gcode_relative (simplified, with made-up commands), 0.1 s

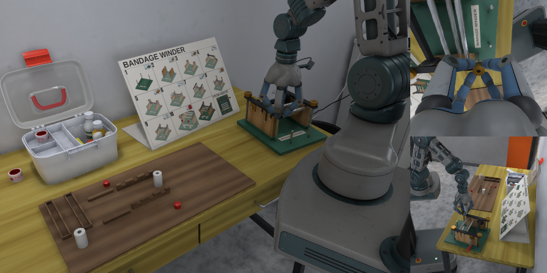R 329 -311 133, 0 0 -100, -20 98 0, 24, tips 0 -22 157, 22 0 157, 0 21 157, -21 0 157. Base. Camera 32 637 624, 44 -73 -52, -86 -52 0

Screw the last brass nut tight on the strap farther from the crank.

G91 G1 X0.0 Y0.0 Z0.0 A0.0 B0.0 C-12.2 S9.4
M100 (index) -2.1 0.0 -0.7
M100 (middle) 0.0 -1.3 -0.1
